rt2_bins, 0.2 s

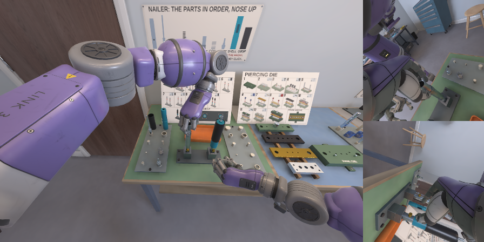R 434 -89 885, 87 37 -34, -39 92 0, 18, tips 15 24 124, 15 70 126, 6 44 74, -10 40 66. L 491 42 982, -1 0 -100, 92 -40 -1, 22, tips 15 -28 124, 24 -65 126, 6 -65 126, -10 -41 66. Base. Head 10 42. Camera 177 15 1295, 73 13 -67, 17 -99 0

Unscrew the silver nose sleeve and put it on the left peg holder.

0 128 128 128 128 128 128 208 128 128 128 128 128 128 128 128 128 128 128 128 128 129 128 128 128 128 213 128 124 128 128 133 128 128 133 128 128 128 128 128 128 128 128 128
